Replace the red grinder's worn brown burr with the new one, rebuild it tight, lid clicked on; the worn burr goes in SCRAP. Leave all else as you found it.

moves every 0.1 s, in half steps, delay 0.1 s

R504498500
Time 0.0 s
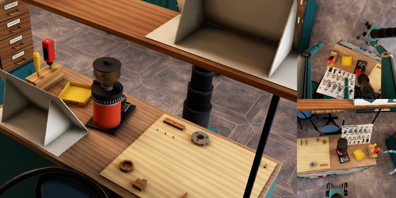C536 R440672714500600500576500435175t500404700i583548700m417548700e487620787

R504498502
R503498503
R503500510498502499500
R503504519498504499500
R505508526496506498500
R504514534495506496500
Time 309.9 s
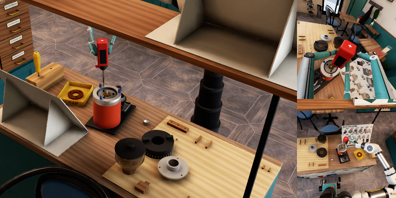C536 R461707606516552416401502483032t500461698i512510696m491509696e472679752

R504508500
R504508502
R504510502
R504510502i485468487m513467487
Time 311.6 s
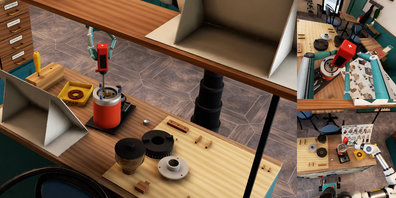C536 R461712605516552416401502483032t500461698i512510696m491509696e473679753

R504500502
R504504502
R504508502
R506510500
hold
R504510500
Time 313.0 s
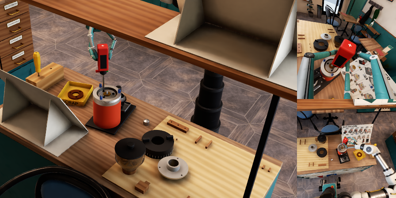C536 R461712606516551415401503483032t500461698i513509697m492509696e473679753

hold
hold
R504512502
hold
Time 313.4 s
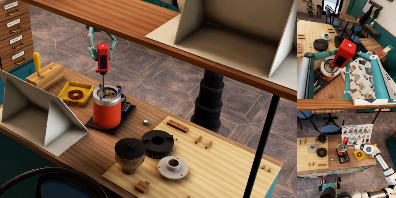C536 R461713605516551415401503483032t500461698i513509697m492509696e473679753

R504510500
Ri481469485m509468488
R503510499
hold
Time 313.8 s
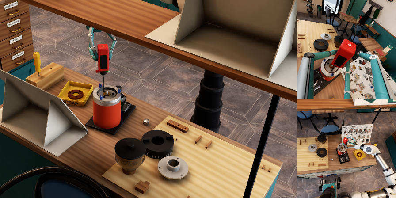C536 R461713606516551415401503483032t500461698i514509696m492509696e473679753

hold
hold
R504510500
hold
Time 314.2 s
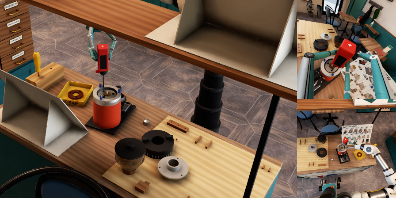C536 R461713606516551415401503483032t500461698i513509696m492509696e473679753

R504510500
hold
hold
hold
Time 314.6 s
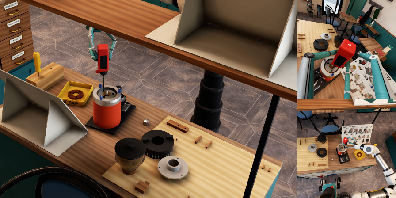C536 R461713605516551415401503483032t500461698i513509696m492509696e473679753

hold
R504510500
hold
hold
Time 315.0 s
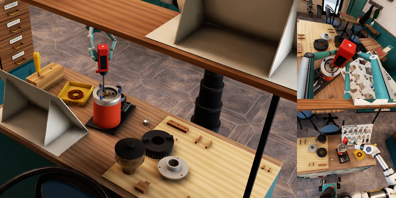C536 R461713605516551415401503483032t500461698i513509696m492509696e473679753

hold
R502510501
hold
hold
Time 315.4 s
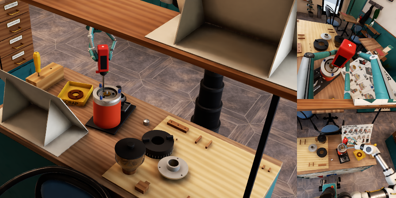C536 R461713606516551415401503483032t500461698i513509696m492509696e473679753

R503510499
hold
hold
Ri480469484
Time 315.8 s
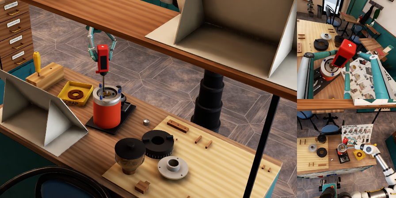C536 R461713605516551415402503483032t500461697i514508696m492509696e473679753

hold
R502510501
hold
hold
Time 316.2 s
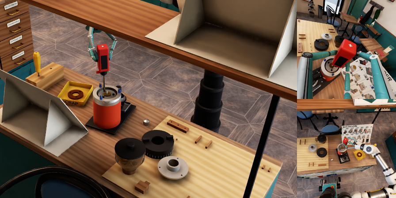C536 R461714606517551416402503482033t500461695i515508697m492509696e473679753

Rt500554483i477470483
R503510497
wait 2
R503504497
R503496497
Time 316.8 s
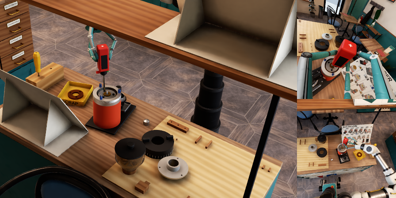C536 R461714606518551416402503481033t500461695i515508697m493510696e472679752

R503492497501498503500
R502488496499494502500
R500486496499488502500
R500486496499484502500
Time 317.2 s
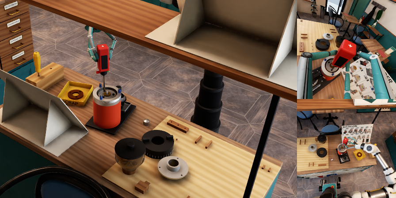C536 R461713605521552417403503477032t500461695i514508696m492509696e472679751

R500486496499482502500
R502486494500480500500
R502486496498480499500
R503486497498482499500
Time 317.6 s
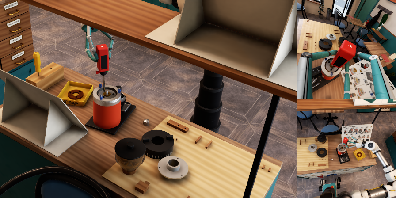C536 R461712605529552419406502467032t500460695i511509695m489508696e469679747

R503494497500486500500
R503496499
Rt500554484i483468486
hold
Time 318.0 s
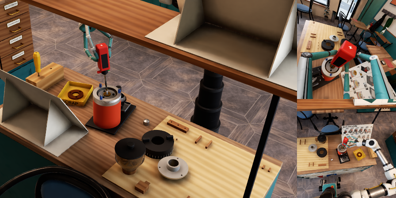C536 R461712604534551421408502461032t500460695i510509695m488507696e468679745

hold
hold
R506484500
R509472499500504500500
R523468496500510500500i485469486m514471487
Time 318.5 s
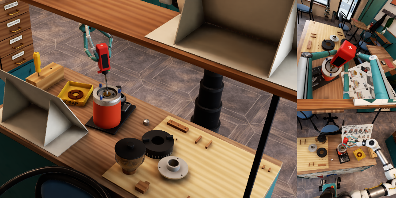C536 R462711604534551421408502461032t500459696i509508695m487506696e468679745

R537476493500518500500
R554486489499524502500
R561490488499528502500
R559492487499526502500
